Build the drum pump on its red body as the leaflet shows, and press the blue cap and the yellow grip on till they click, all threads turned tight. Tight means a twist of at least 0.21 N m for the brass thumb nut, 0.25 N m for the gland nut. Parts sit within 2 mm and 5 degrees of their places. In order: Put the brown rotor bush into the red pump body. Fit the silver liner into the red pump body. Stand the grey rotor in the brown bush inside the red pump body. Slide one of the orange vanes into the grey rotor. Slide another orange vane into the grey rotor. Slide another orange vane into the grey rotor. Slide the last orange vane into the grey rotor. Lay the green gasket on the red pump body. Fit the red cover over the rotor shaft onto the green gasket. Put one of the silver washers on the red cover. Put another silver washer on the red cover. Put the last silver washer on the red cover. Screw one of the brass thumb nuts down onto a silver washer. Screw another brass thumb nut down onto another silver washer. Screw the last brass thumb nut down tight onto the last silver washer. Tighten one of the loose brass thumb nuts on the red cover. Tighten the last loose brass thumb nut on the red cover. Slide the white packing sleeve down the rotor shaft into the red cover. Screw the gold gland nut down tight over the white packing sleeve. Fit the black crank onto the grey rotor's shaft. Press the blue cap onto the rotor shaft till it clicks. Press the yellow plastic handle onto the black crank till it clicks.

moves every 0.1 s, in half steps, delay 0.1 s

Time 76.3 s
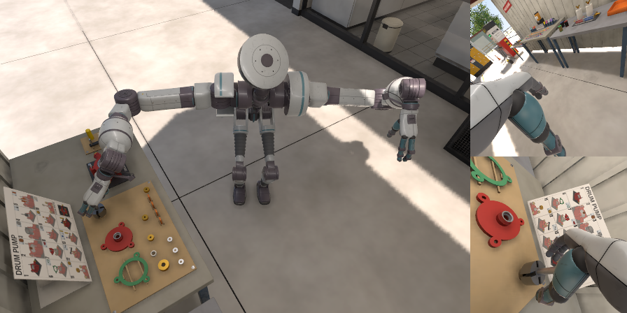C548 R342785435461591516459498409078t521509653i534607655m509608655e359747564 L674742479500600499499501600119t521514652i530370654m506370654e703763586

R493486505483500469500
R493486505483500469500
R493488505485498469500
R493488505485498469500
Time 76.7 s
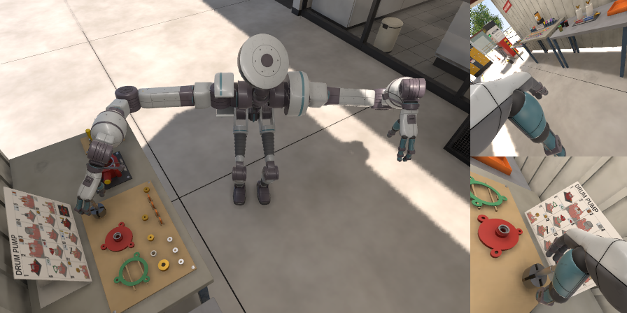C548 R341782436483598504460497409078t521509653i534607655m509608655e358746571 L674742479500600499499501600119t521514652i530370654m506370654e703763586

R493490505486500471500
R497494504493500483500
hold
R500500498
